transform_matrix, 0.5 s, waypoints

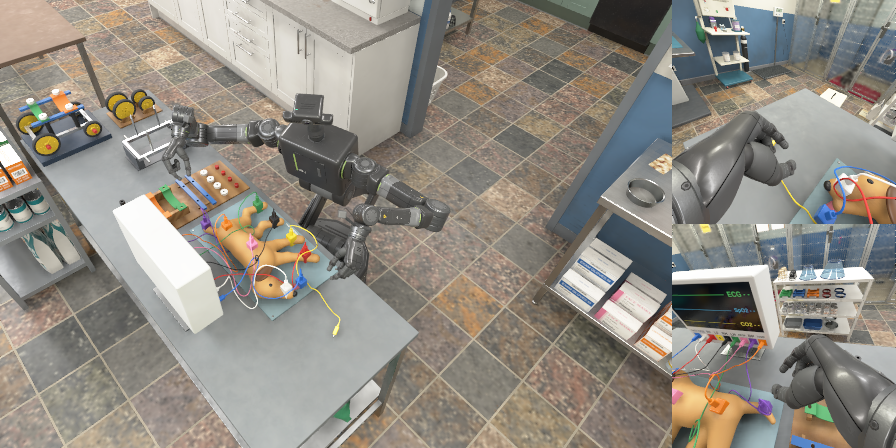R 502 -304 253, 23 63 -74, 94 -34 0, 10, tips 15 29 125, 15 65 126, 6 44 74, -10 40 66, -21 39 60. L 536 351 181, 51 -45 -73, -68 -74 -1, 10, tips 15 -29 124, 15 -65 126, 6 -44 74, -10 -40 66, -21 -39 59. Base. Camera 1301 751 1446, -57 -30 -76, -51 86 5
right matrix: 0.254 0.940 0.227 0.502 0.696 -0.341 0.632 -0.304 0.671 -0.002 -0.741 0.253; gripper: 0.010; thumb: 0.015 0.029 0.125; index: 0.015 0.065 0.126; middle: 0.006 0.044 0.074; ring: -0.010 0.040 0.066; little: -0.021 0.039 0.060
left matrix: 0.535 -0.675 0.508 0.536 -0.499 -0.738 -0.454 0.351 0.681 -0.010 -0.732 0.181; gripper: 0.010; thumb: 0.015 -0.029 0.124; index: 0.015 -0.065 0.126; middle: 0.006 -0.044 0.074; ring: -0.010 -0.040 0.066; little: -0.021 -0.039 0.059
base: 0.000 0.000 0.000

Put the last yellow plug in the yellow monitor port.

right matrix: 0.255 0.940 0.227 0.502 0.697 -0.341 0.631 -0.304 0.671 -0.002 -0.742 0.253; index: 0.015 0.064 0.125
left matrix: 0.702 -0.166 0.693 0.577 -0.128 -0.986 -0.107 0.406 0.701 -0.013 -0.713 0.097; gripper: 0.009; thumb: 0.015 -0.030 0.125; index: 0.016 -0.065 0.126; middle: 0.006 -0.043 0.074; ring: -0.010 -0.040 0.065; little: -0.021 -0.039 0.060
